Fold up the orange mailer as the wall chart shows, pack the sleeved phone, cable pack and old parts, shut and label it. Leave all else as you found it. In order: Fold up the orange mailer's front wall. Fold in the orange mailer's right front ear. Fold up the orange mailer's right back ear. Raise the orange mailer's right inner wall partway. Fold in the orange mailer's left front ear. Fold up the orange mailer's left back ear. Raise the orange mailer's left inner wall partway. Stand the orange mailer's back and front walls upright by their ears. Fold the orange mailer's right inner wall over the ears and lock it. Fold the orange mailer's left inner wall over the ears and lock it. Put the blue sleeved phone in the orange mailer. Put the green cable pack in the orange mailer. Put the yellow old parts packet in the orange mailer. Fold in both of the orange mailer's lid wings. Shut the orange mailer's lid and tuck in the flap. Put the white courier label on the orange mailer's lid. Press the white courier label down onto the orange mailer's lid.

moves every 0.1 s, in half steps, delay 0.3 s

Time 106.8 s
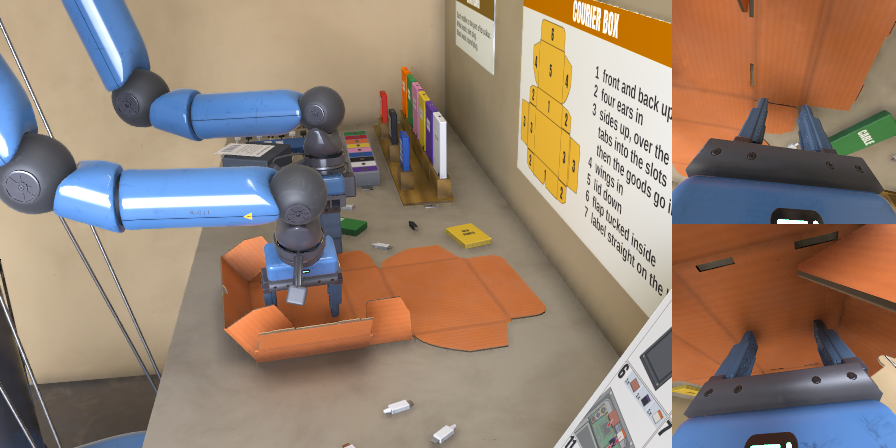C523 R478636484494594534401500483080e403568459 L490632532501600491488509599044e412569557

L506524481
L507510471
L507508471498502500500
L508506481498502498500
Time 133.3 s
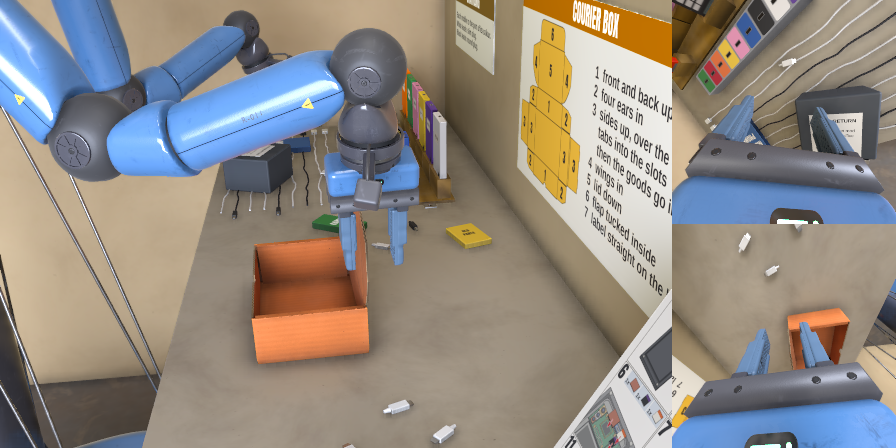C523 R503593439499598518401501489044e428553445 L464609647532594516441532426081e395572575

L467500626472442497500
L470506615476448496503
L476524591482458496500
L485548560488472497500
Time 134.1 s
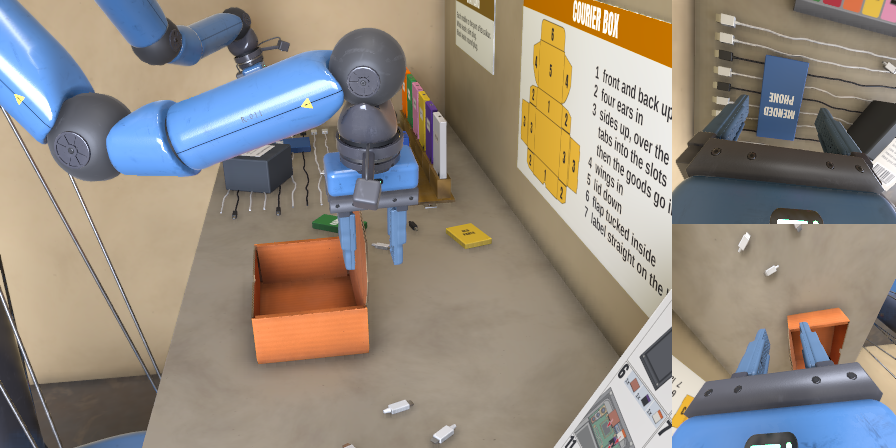C523 R503593439499598518401501489044e428553445 L452617693531595502508500400094e406554616

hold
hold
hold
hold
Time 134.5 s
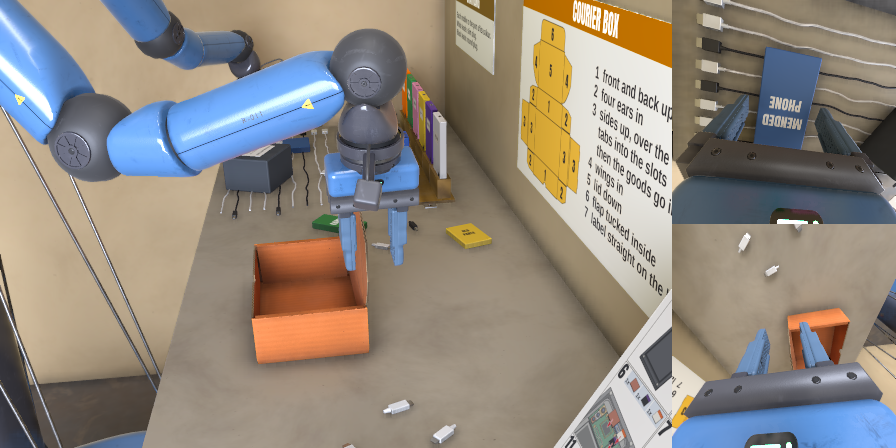C523 R503593439498598518401500489044e428553445 L452628693531595502508500400094e407551619

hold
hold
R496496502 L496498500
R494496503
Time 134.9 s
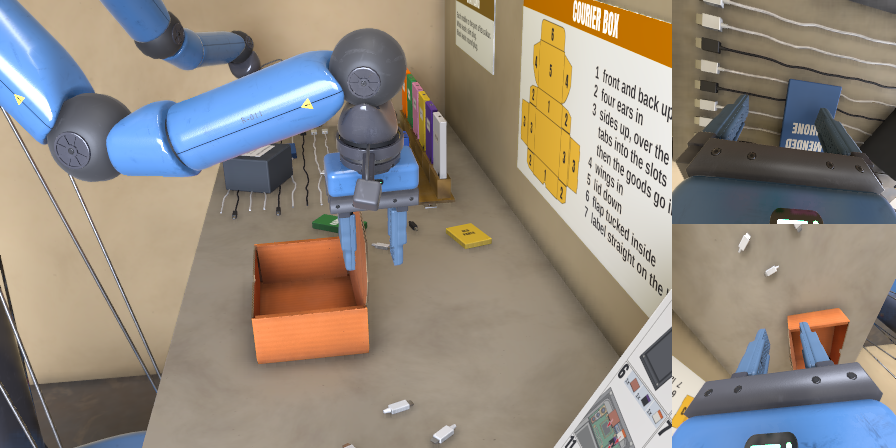C523 R503593439498598518401501489044e428553445 L452628693531595502508500400094e407551619

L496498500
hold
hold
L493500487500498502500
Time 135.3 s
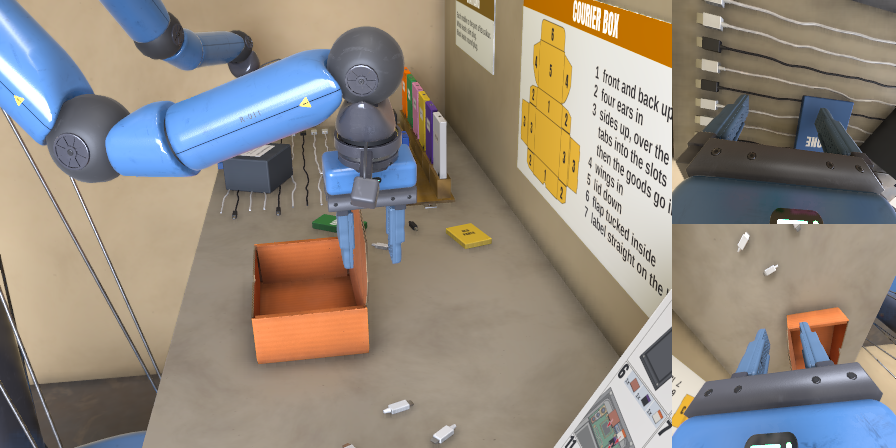C523 R503593439499598518401501489044e428554445 L452628693531595502508500400094e406552619

L483500473500498504500
L472502454499498506500
L462502441499496508500
L458504436499496510500
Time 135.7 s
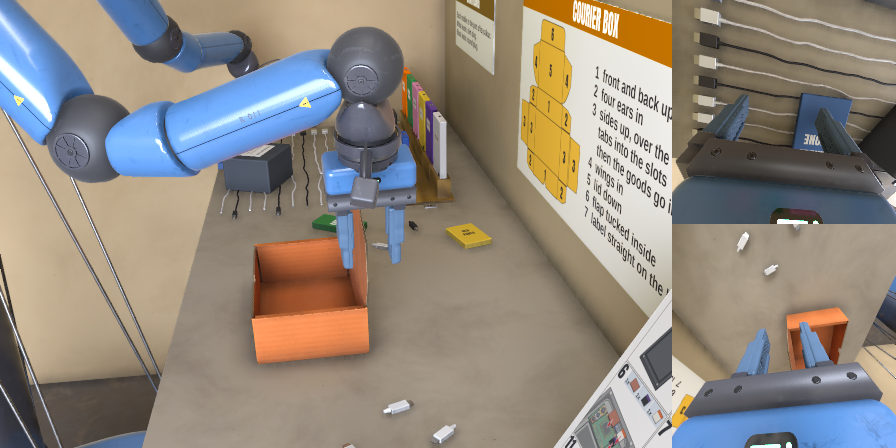C523 R503593439498598518401500489044e427554445 L451628691529596503508500400094e406553617

L460504437499496510500
L469504451499498506500
R500498500 L479506468498498504500
L489516485
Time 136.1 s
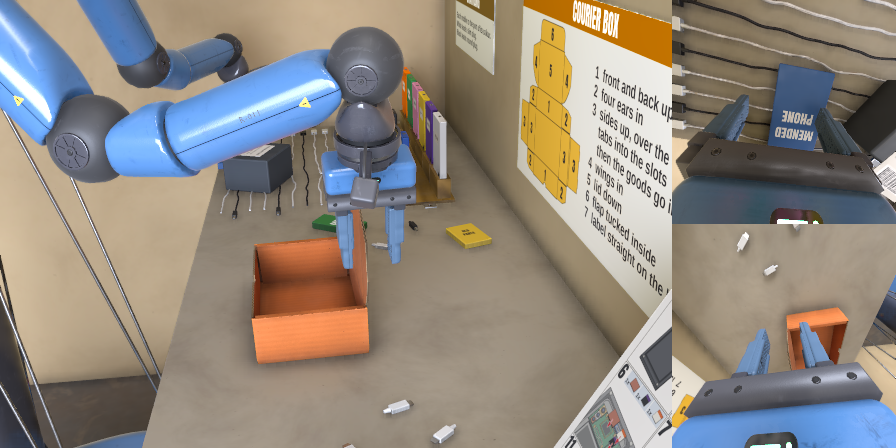C523 R503593439498598518401501489044e427554445 L442628678523597503511500401094e401562604

L498526496
L500530500
L500528500500500500484
L500518500
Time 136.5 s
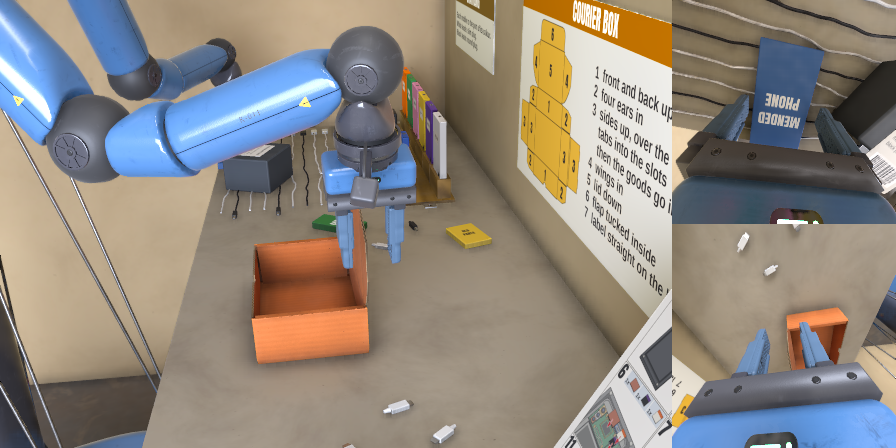C523 R503592439499598518401501489044e427554445 L439631672521598503512500401094e398566596

L500506500
hold
hold
hold
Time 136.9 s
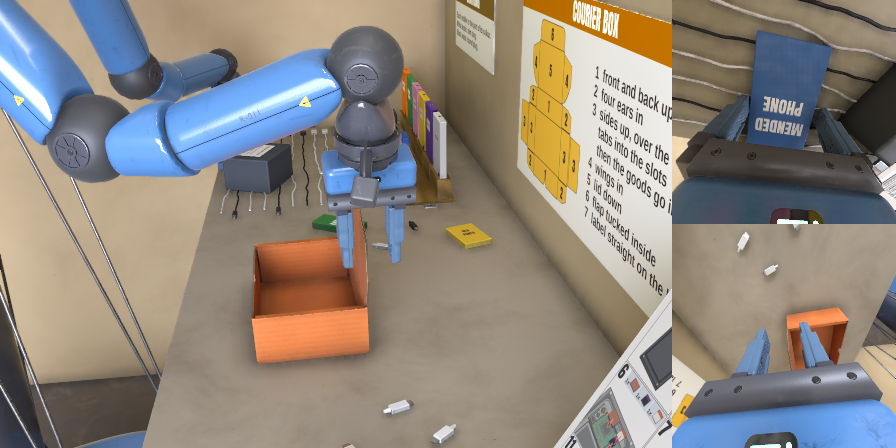C523 R503592439499598518401501489044e428554445 L439636672521598502512500401094e398566597

hold
hold
L500484500
L500466500
L500440500
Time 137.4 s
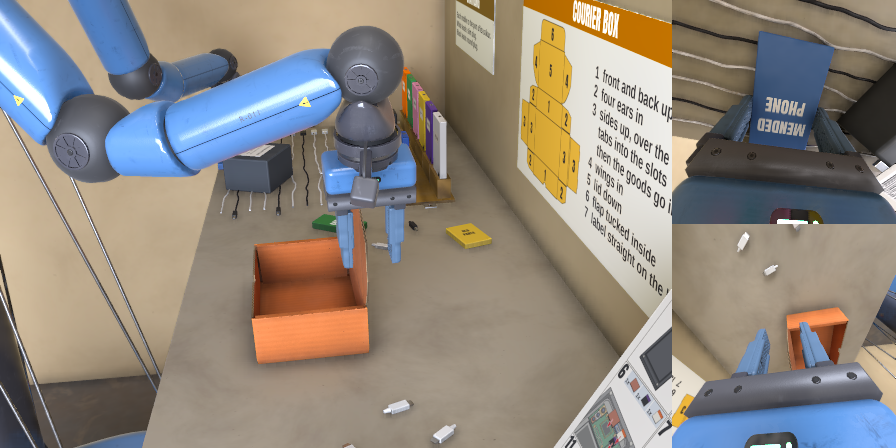C523 R503592439498598518401501489044e427554445 L439636672521598503512500401084e398566597

L500420500
L500410500
L499414494500502500500
L507436467500510500500
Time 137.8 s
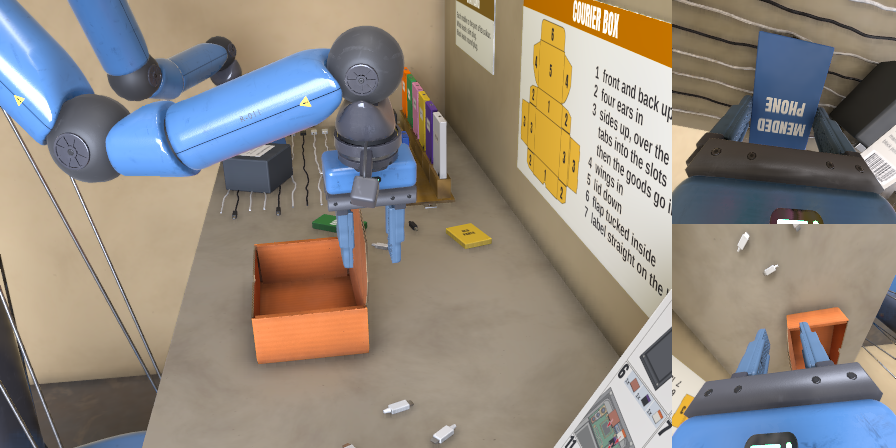C523 R503592439498598518401500489044e427554445 L439627672521598503512500401084e398566596

L516460434500518500500
L521482404500524500500
L525494381498528500500
L527500375498530500500
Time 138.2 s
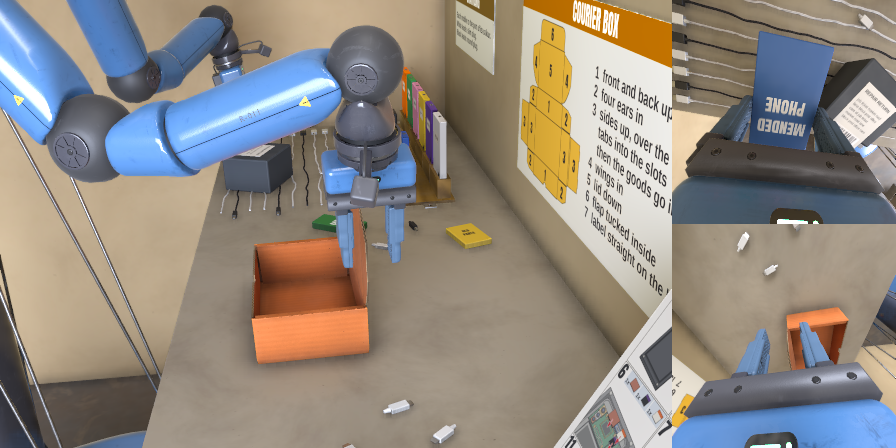C523 R503592439499598518401501489044e428554445 L440611667521598502508500400084e398567595

L527500375498532500500
L527502375498532500500
L529502375500530498500
L529502375500530498500
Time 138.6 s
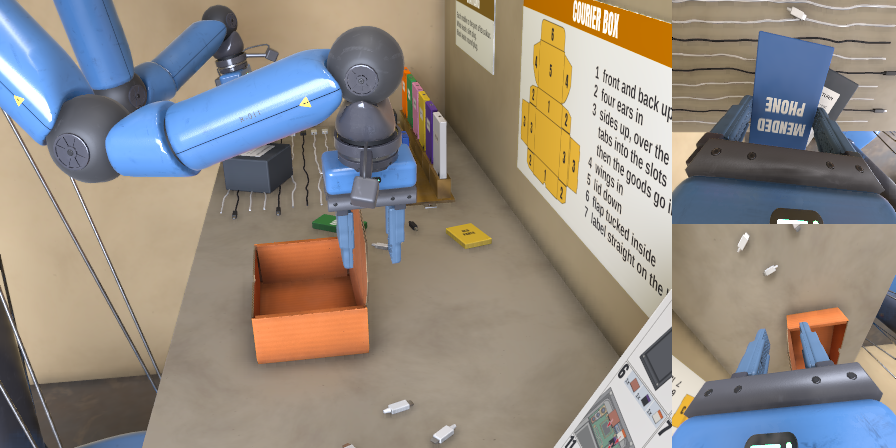C523 R503592439498598518401500489044e428554445 L445610642520598498486500401084e394571579

L527502375498532498500
L527502375498532500500
L529502375498530500500
L531500375498530498500
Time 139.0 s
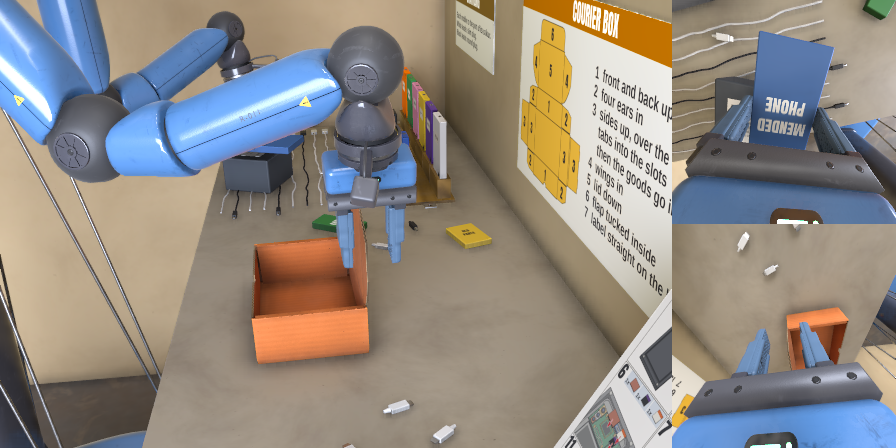C523 R503592439498598518401500489044e428554445 L452610615519598493464501407084e387573565

L529502377498532498500
L529502375498532500500
L529502375498530500500
L529500375498530498500
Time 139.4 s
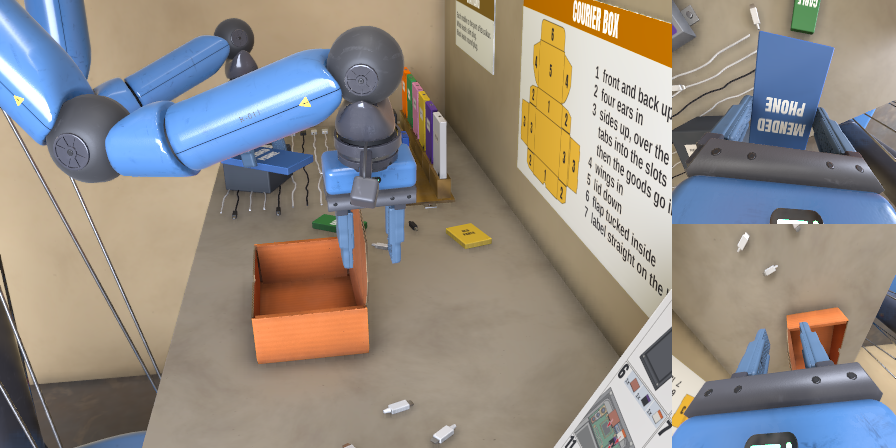C523 R503592439498598518401500489044e427554445 L458610587517598489443500418084e379573560

L529500375498530498500
L528502373498532500500
L528502373498532500500
L528500373498530500500
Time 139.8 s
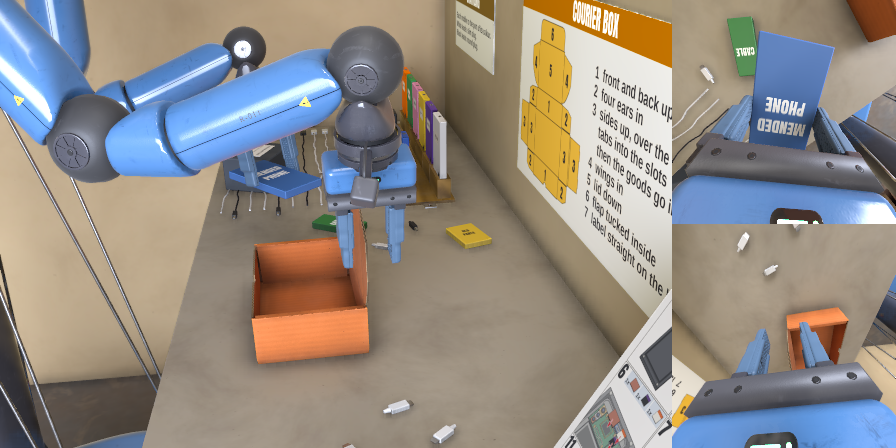C523 R503592439498598518401500489044e428554445 L464611560514598485425500433084e378573563

L526500373498530498500
L524500371498532498500
L522500371498532500500
L524498371498530500500
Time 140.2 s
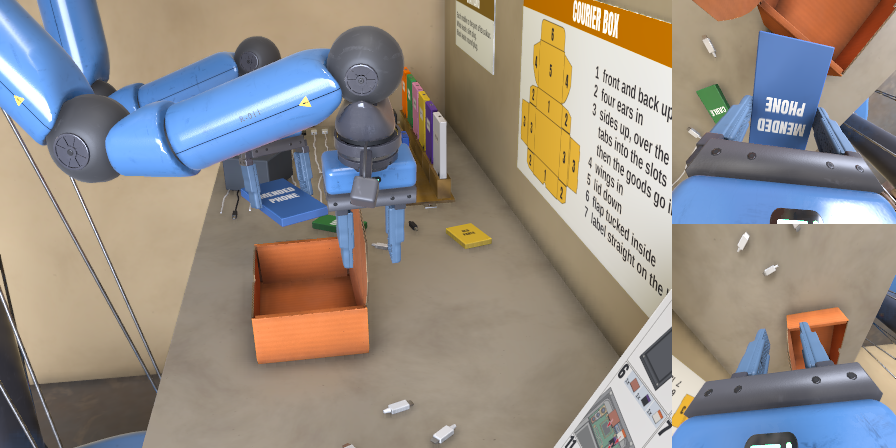C523 R503592439498598518401500489044e427554445 L469611533509598482412500453084e387573564

L524498373498530500500
L523502377498530500500
L520512390498526498500
L513538428498516498500
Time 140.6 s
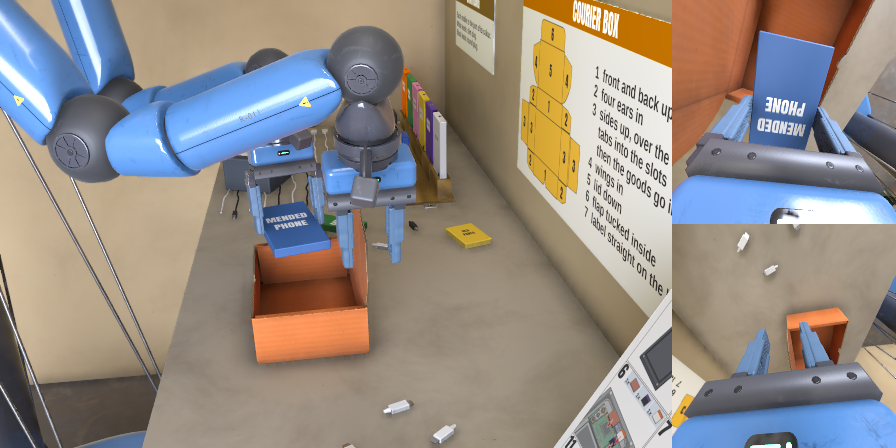C523 R503592439498598518401501489044e427554445 L474612505505598480403500475084e401571556

L505566471
L501580494500502500500
L500580502
L502562502
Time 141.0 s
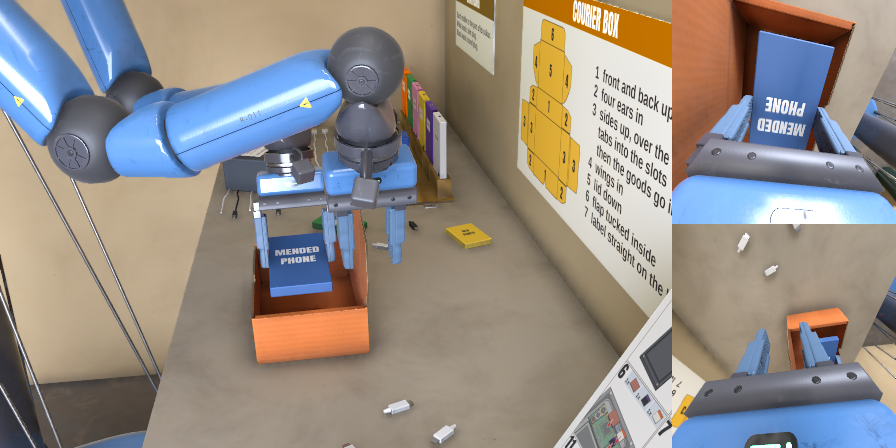C523 R503593439498598518401500489044e427554445 L478618486502598480400500490084e412567545

L502544500498498498510
L502522498
L500506500500500500500
hold
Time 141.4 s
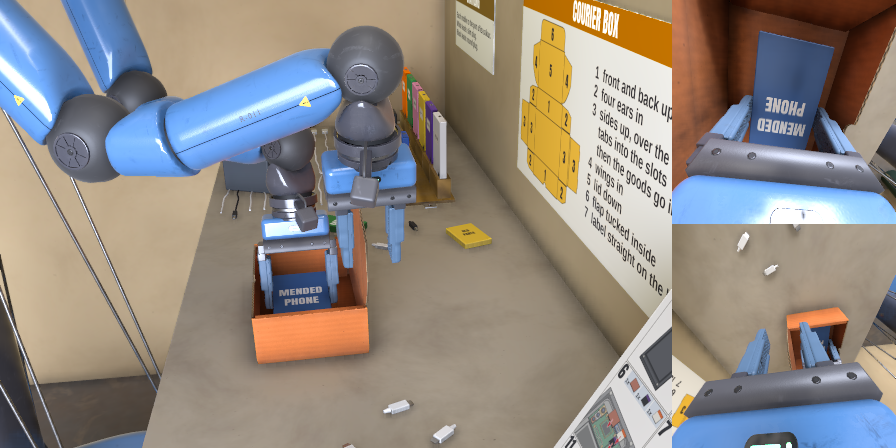C523 R503592439498598518401500489044e427554445 L478634486502598480400500491084e412567545

hold
hold
hold
L500484500
L500464500
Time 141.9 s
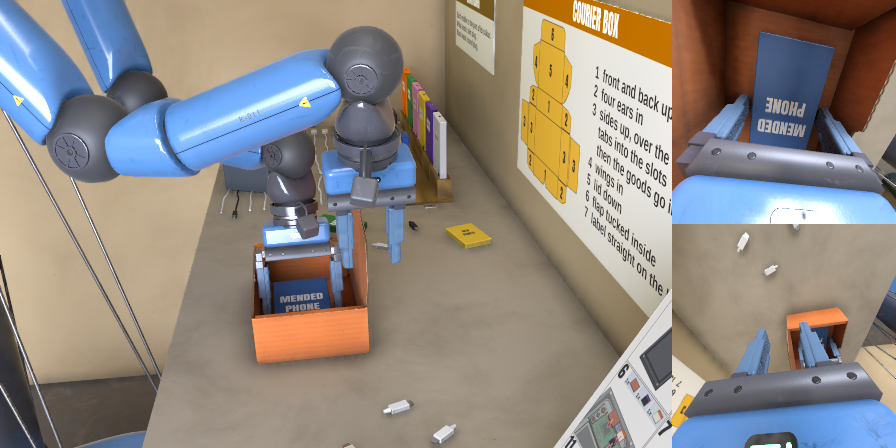C523 R503592439499598518401501489044e427554445 L478635486502598479400500491094e413567545

L498436500
L498414504
L496412520502494502500
L494428545504486502496
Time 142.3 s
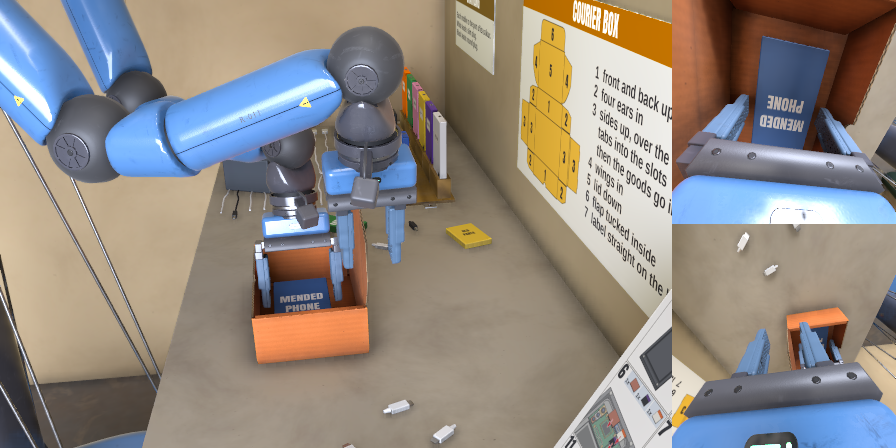C523 R503592439498598518401500489044e427554445 L478630486502598479400500491094e412567545

L489460581504476504500
L485488616507466505493
L480500632509460505500
L480502636509460505492
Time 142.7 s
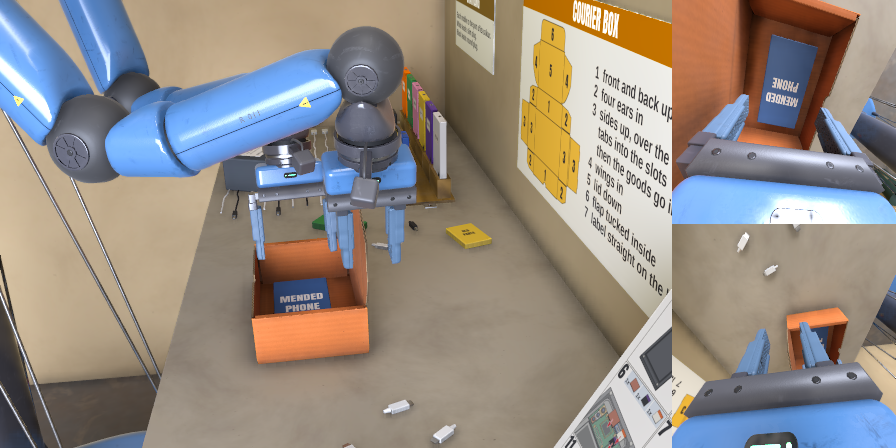C523 R503593439498598518401500489044e427554445 L477613493503598481401500484094e410568547

L482502634509460505500
L484502632511460505497
L496506627511460505500
L513512619511460507496
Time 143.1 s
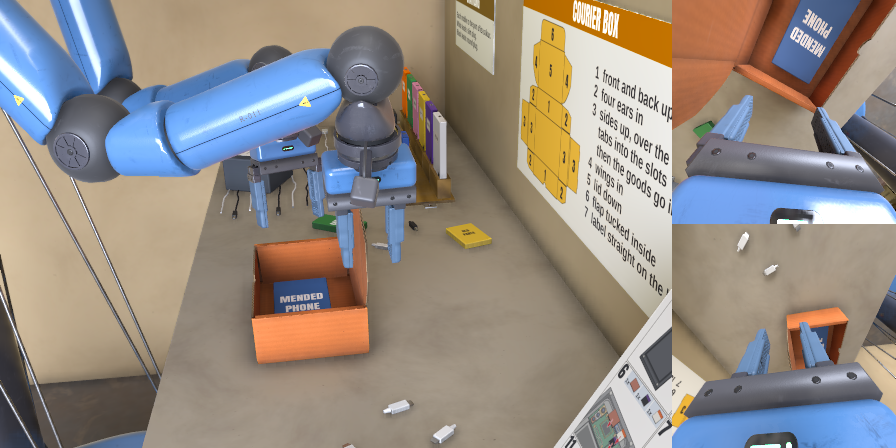C523 R503592439498598518401501489044e428554445 L473612521504599486410497456083e400572558

L544524608511460507500
L573534596509460505500
L582542583508462503500
L577548569508468503500
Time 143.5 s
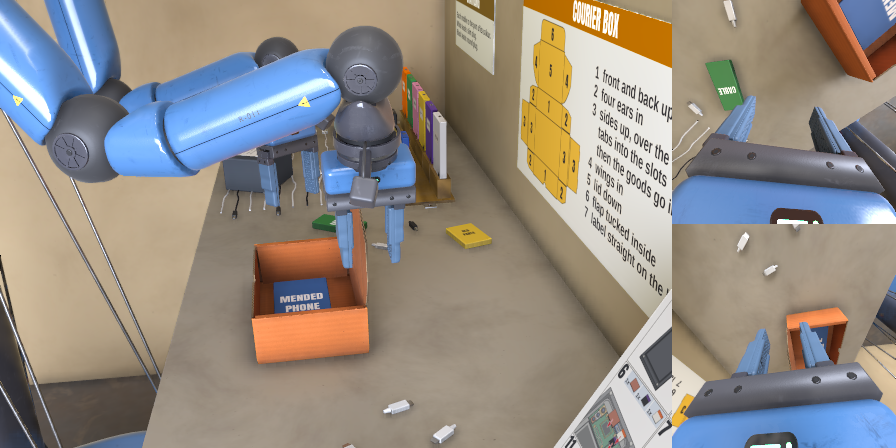C523 R502592439499598518401501489044e427554445 L474614547502600494427498431076e394573562

L548552542506480501500
L518550516504492500497
L500530504
hold
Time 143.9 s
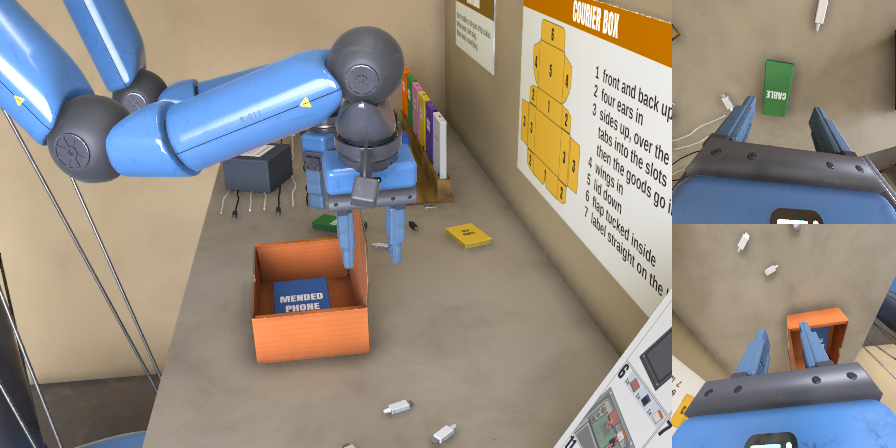C523 R503593439498598518401500489044e427554445 L490624563500600499447499415076e409570564

L500502500500500500500
hold
hold
hold
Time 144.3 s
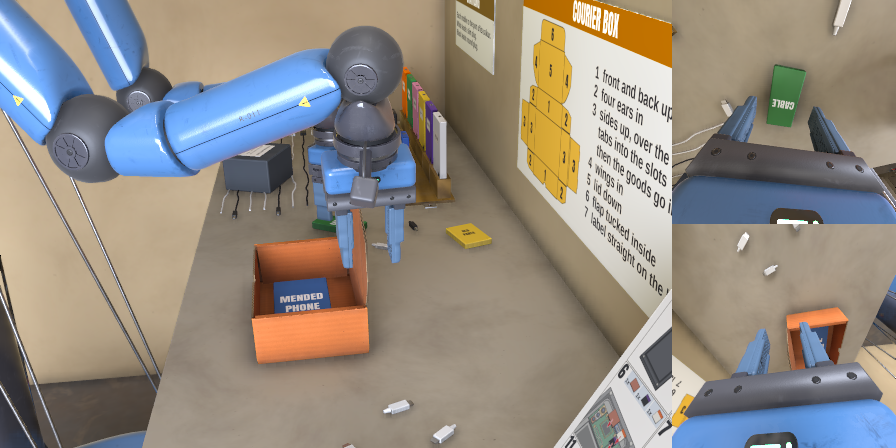C523 R502592439499598518401501489044e427554445 L491629564500600500449500414073e411570564

hold
hold
hold
L500512500
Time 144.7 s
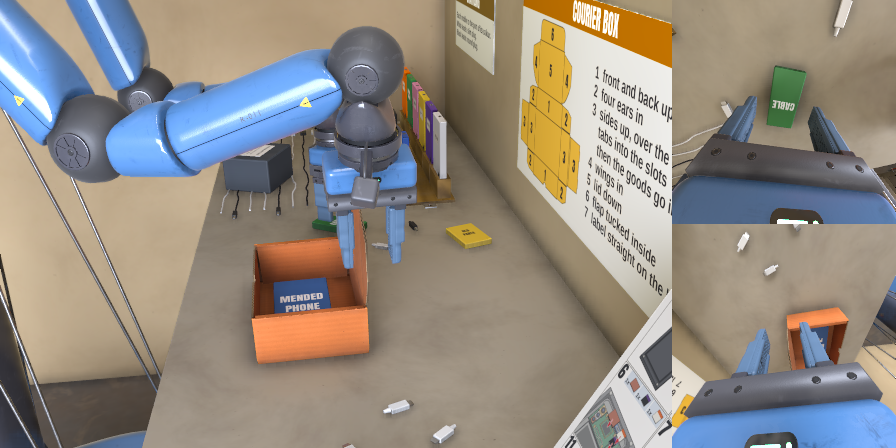C523 R503592439498598518401500489044e427554445 L491629565500600500449500414073e411570564

L502528498
L502534498
L500530500500502500465
L500518500
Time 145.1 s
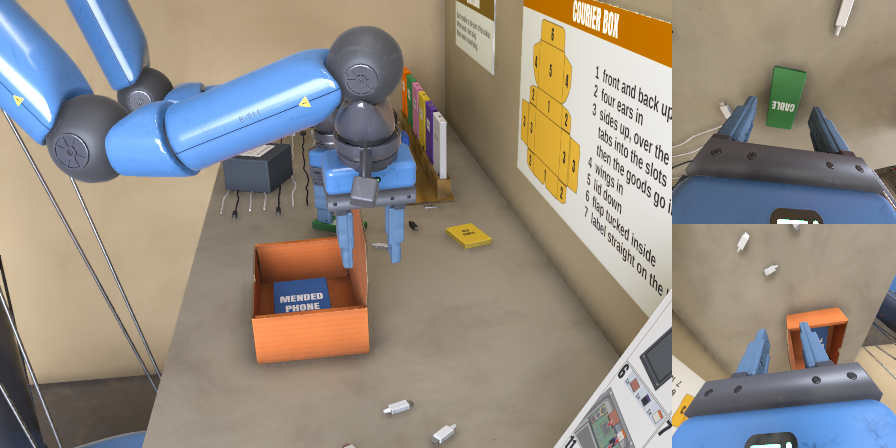C523 R503592439499598518401501489044e427554445 L491631564500600500449500414073e411570564

L500506500
hold
hold
hold
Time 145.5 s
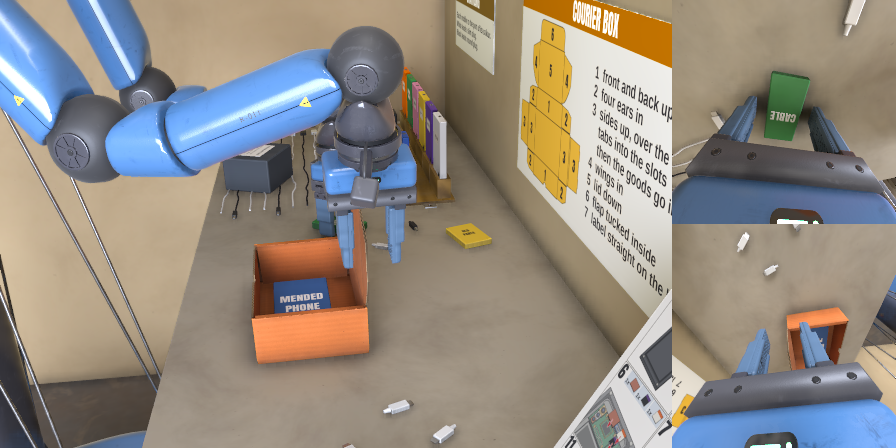C523 R503592439498598518401501489044e427554445 L491637564500600500448500415067e412569564

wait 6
L498500500
hold
hold
hold
L500484502
L500466500
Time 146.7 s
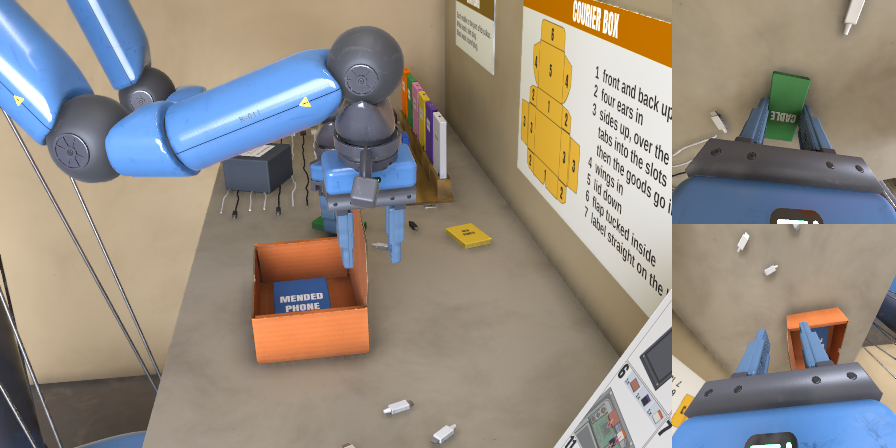C523 R503592439498598518401501489044e427554445 L491637564500600500448500415042e412569564

L498442498
L491426493500506500500
L467430473500532500500
L441444449500558500500
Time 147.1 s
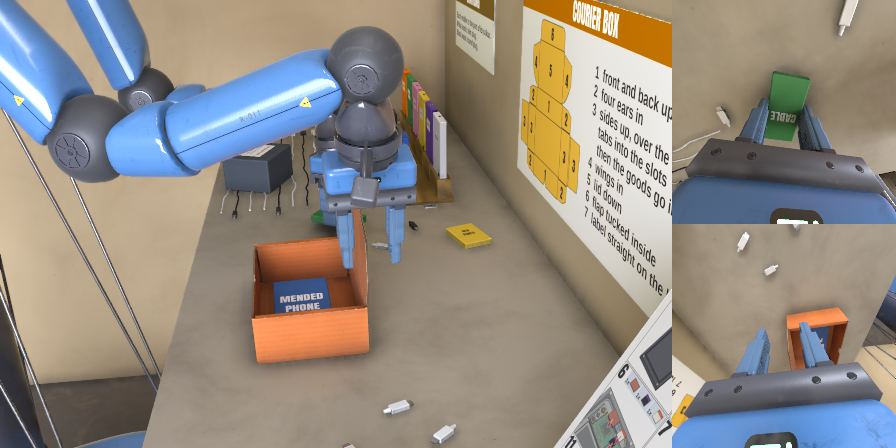C523 R503592439498598518401500489044e427554445 L491632564500600500448500415042e411570564

L423456431500578500500
L418464419500588502500
L439474405500592502500
L466484395498594502500
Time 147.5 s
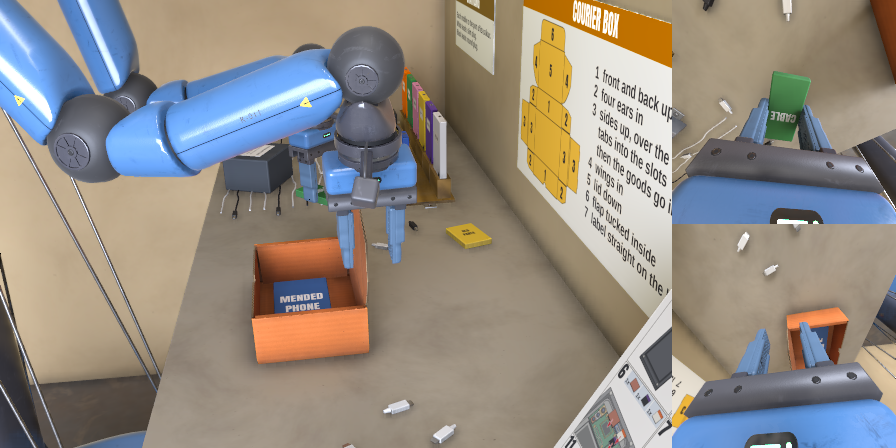C523 R503593439498598518401500489044e428554445 L482618557501600500425501434042e405571563

L493494384498594502500
L512500374498592500500
L518500370500592500500
L518500370500592500500
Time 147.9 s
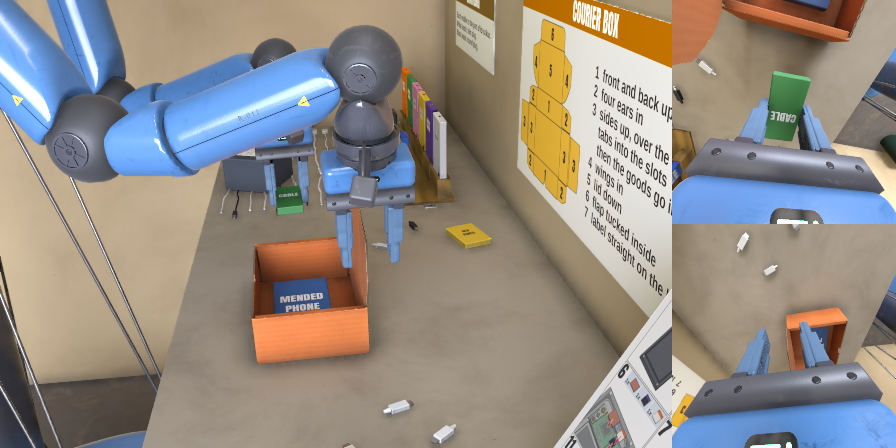C523 R502592439499598518401501489044e427554445 L471612536500600500400500497042e397572561

L518498372498594500500
L518498372498594500500
L518500370498594500500
L517504376498588500500
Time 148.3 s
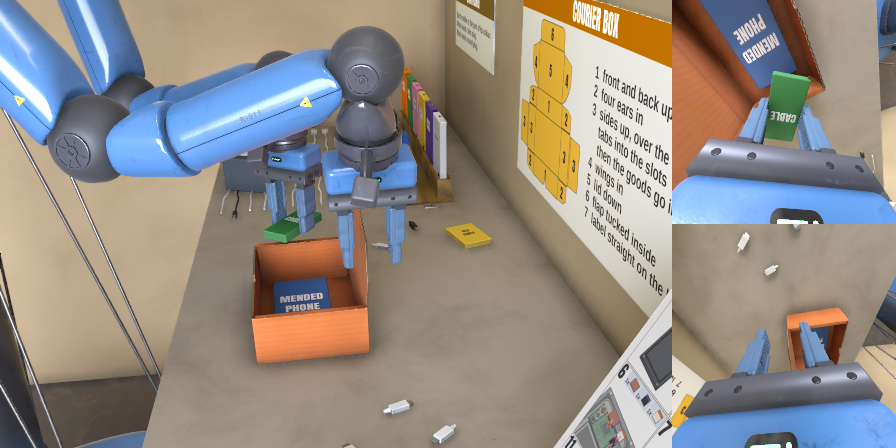C523 R503592439498598518401500489044e428554445 L475613508500600501421500562042e407570551

L513524406498568500500
L509548441498544500500
L503568472498520498500
L499576492
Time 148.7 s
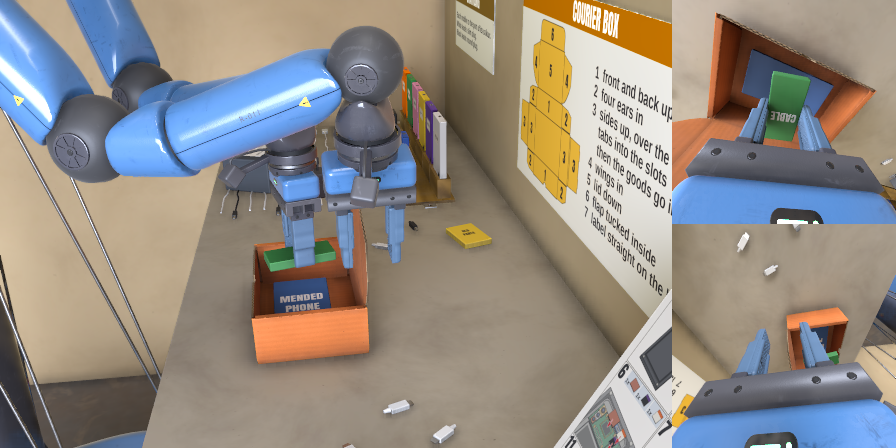C523 R503592439498598518401501489044e427554445 L479613482500600500476500597042e418562536

L498564500
L500544500500500500518
L500522498
L500508500
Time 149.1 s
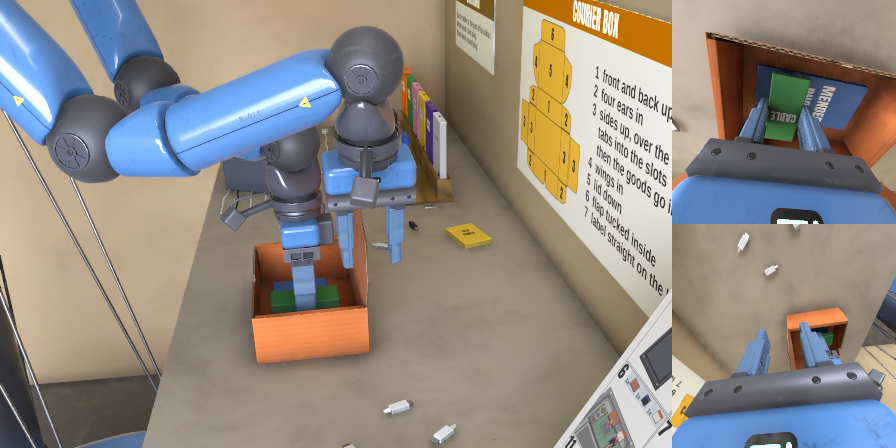C523 R503592439499598518401501489044e427554445 L480628476500600500489500599042e421559531

L500500500
hold
hold
L500484500
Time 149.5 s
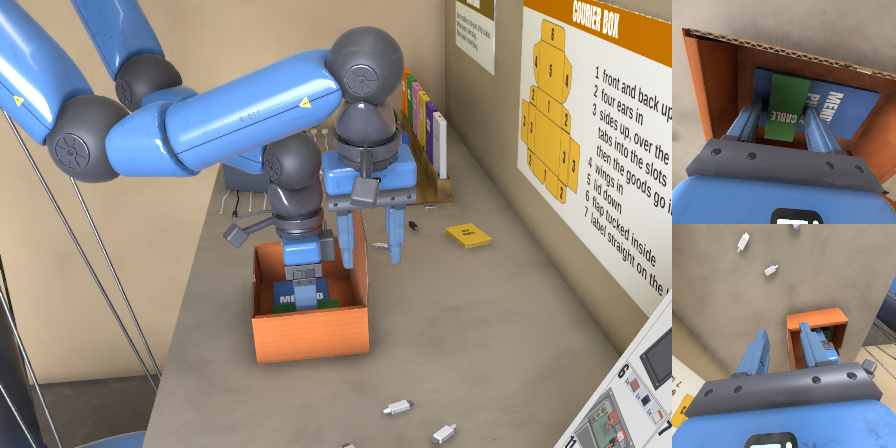C523 R503593439498598518401501489044e427554445 L480632476500600500489500599060e422558530

L500466500
L500440500
L499420506
L493424529500500496500
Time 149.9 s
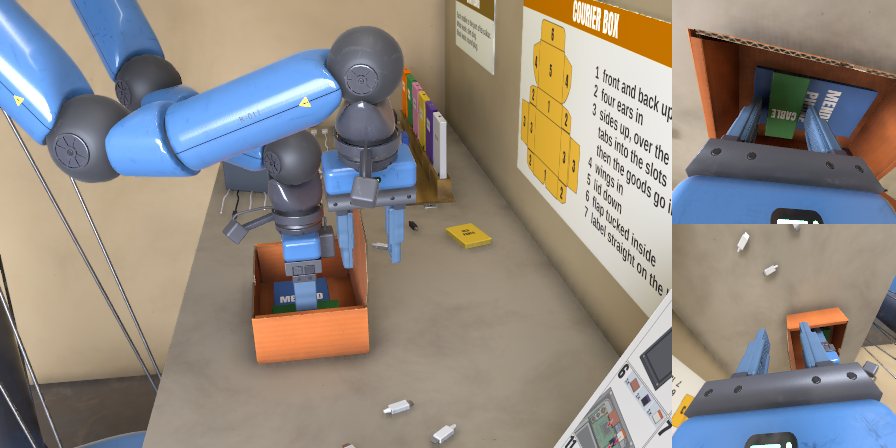C523 R503592439498598518401500489044e427554445 L480630476500600500489500599060e422558530

L487444557501498494504
L482472592503496490500
L481492616503496486507
L478502629503496486500
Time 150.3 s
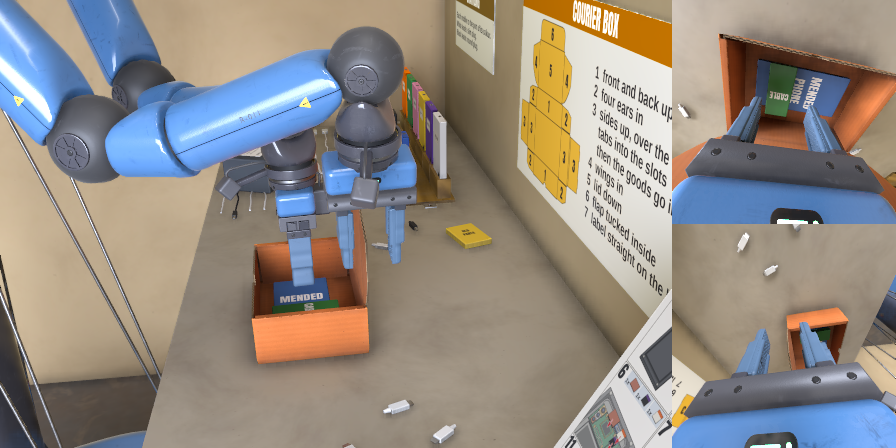C523 R503593439498598518401500489044e428554445 L479615480502600499489501599060e419561533

L478502631503496486503
L476502629505496486500
L478502627504494484503
L480502626503494484500
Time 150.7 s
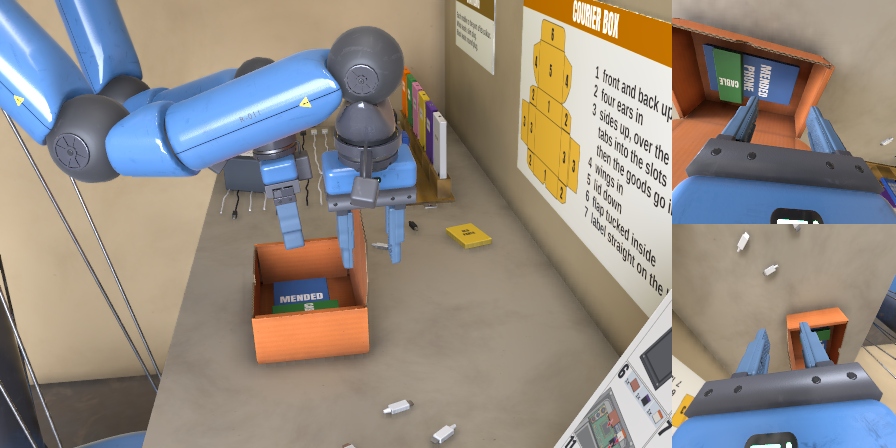C523 R503592439498598518401500489044e428554445 L475612505512599501486501599071e406569548

L487502624503496486503
L513502615505496486500
L542502607504494484503
L569502596504494484500
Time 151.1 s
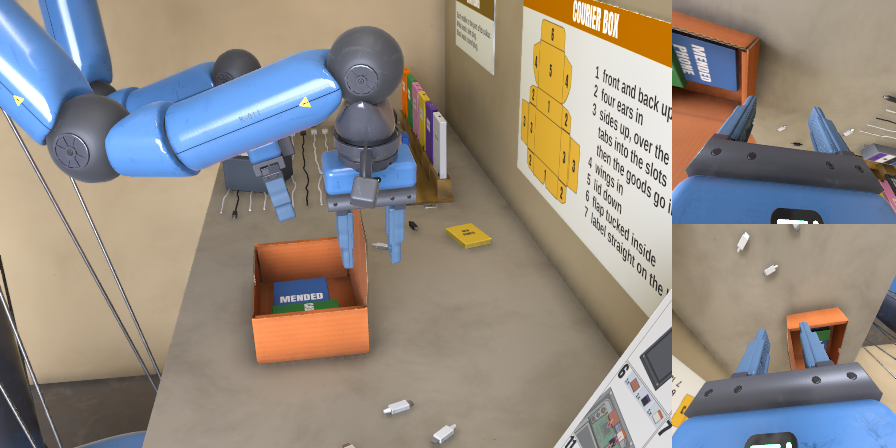C523 R503592439498598518401501489044e428554445 L470612532524597503483501599077e388573563

L588502582504494484503
L603504553503496484500
L611508524503496484503
L618510495503494484500
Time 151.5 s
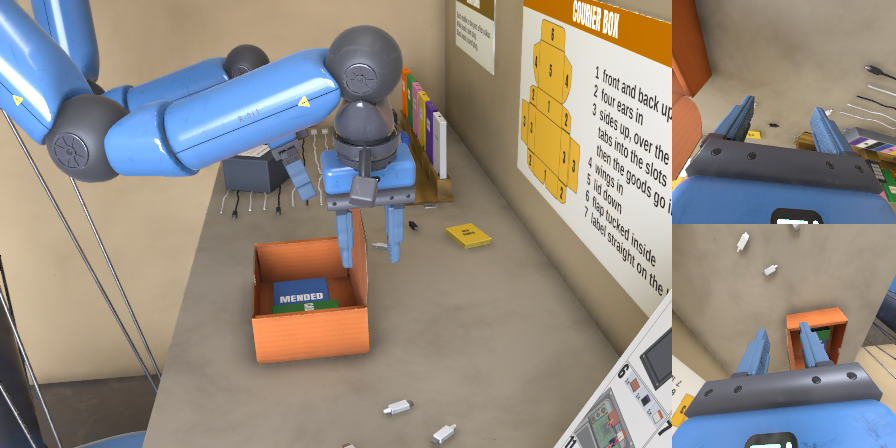C523 R502592439499598518401501489044e427554445 L480613555534594506479501598083e382573565

L622510473503494484503
L625510462504496484500
L625512460503496484503
L625512460503496484500
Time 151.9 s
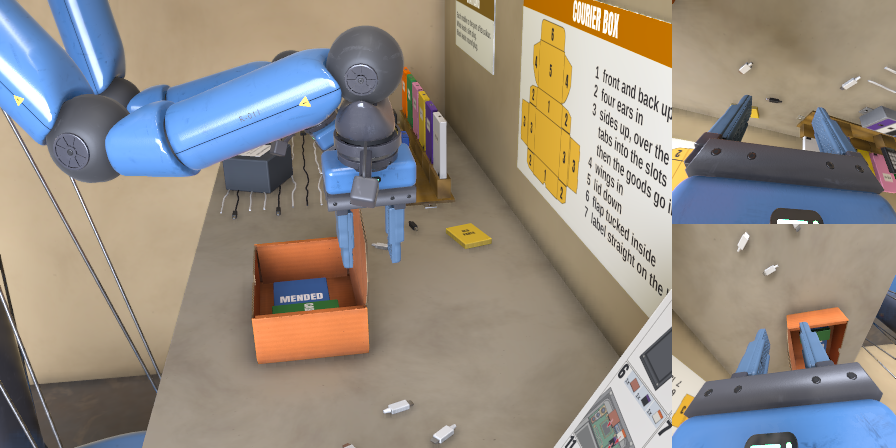C523 R503592439499598518401501489044e427554445 L504615558545589509476502597089e397572563

L621512463503496484500
L609518466501496486500
L594526471501496488500
L558536481501498490500
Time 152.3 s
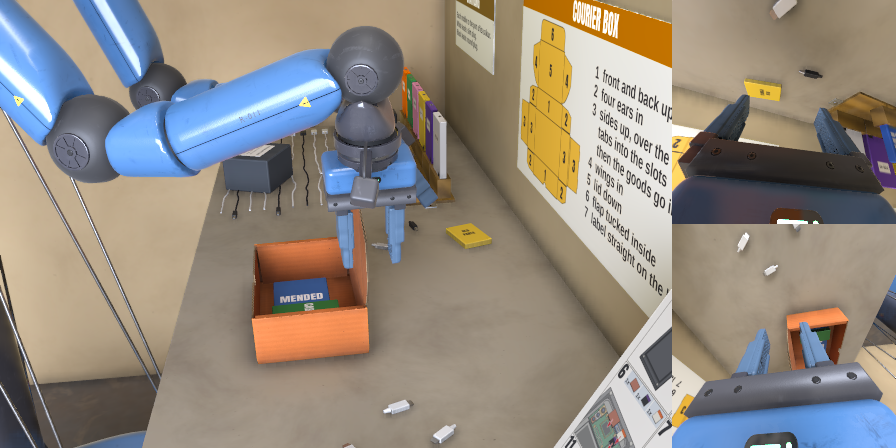C523 R503592439499598518401501489044e427554445 L531617550554583513473503596091e418567558

L521542490
L502530496
hold
hold
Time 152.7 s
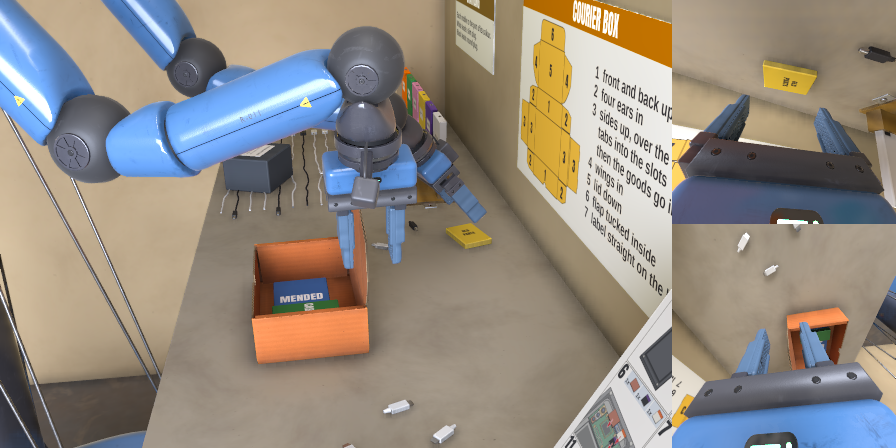C523 R503593439498598518401500489044e427554445 L548624545560579515471504596091e437557553

hold
hold
hold
L500500502
L502500502
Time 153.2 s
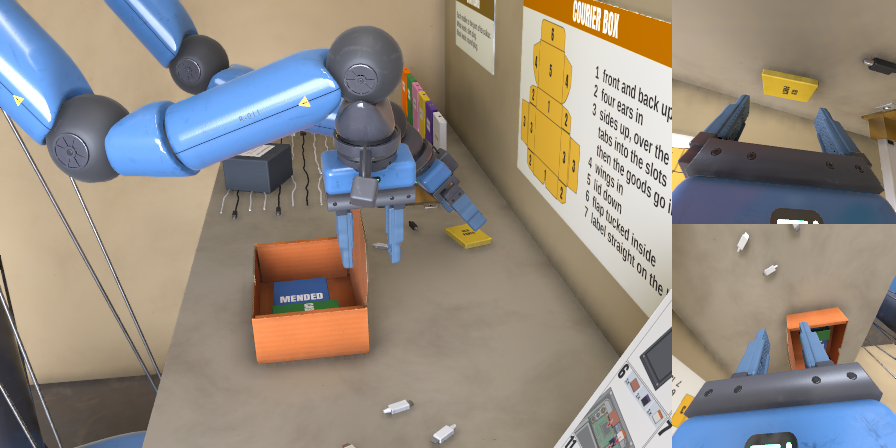C523 R503592439499598518401501489044e427554445 L548626545560578515471504596091e438556553

L502500500
hold
hold
L502512500
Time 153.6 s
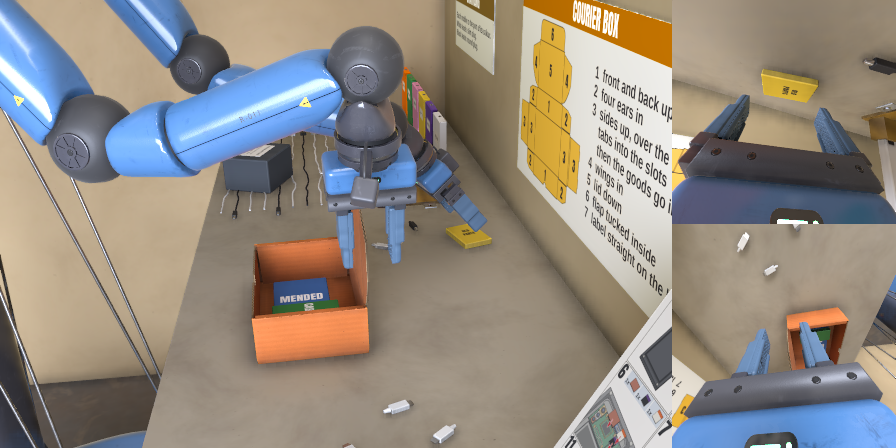C523 R503592439498598518401501489044e427554445 L548627545560579515471504596091e439555553

L502528500
L502534500
L500530500
L498518500
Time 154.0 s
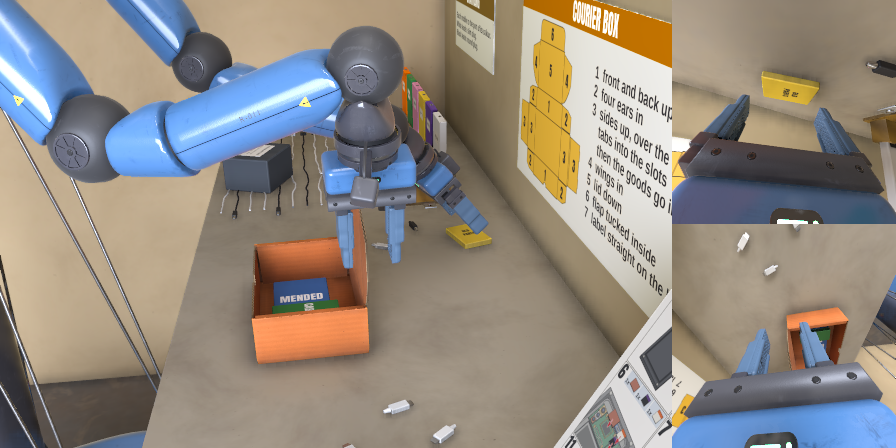C523 R503592439499598518401501489044e428554445 L548629545560579515471504596091e440555552

hold
L500498500
L500498500500500502475
L500500500
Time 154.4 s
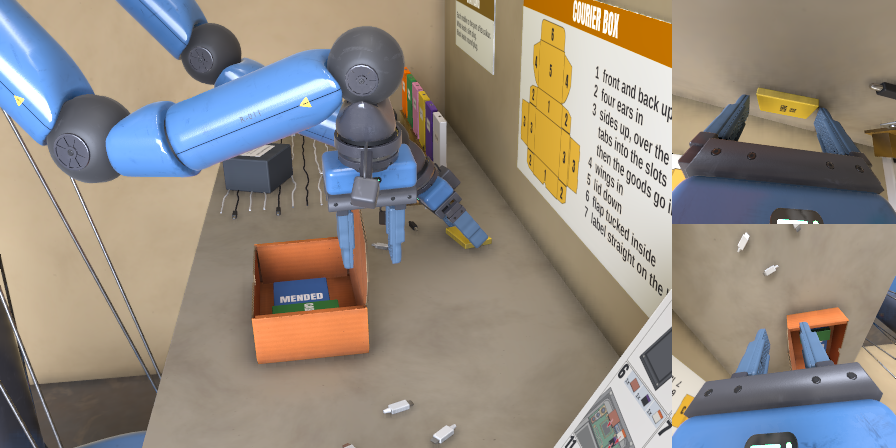C523 R503593439498598518401500489044e427554445 L549634545560579515471504596091e444551551

hold
hold
L500500500
hold
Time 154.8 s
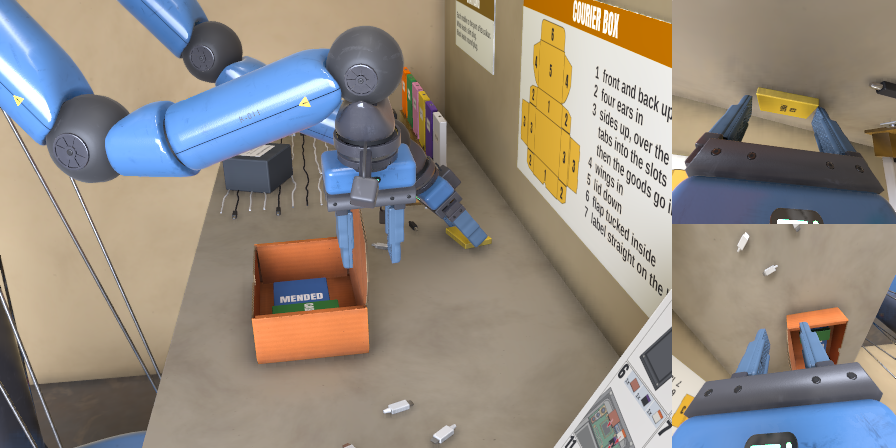C523 R503592439499598518401501489044e427554445 L548634545559579515471504596078e444550551

hold
hold
L500484500
L498464500
L490442503500504498500
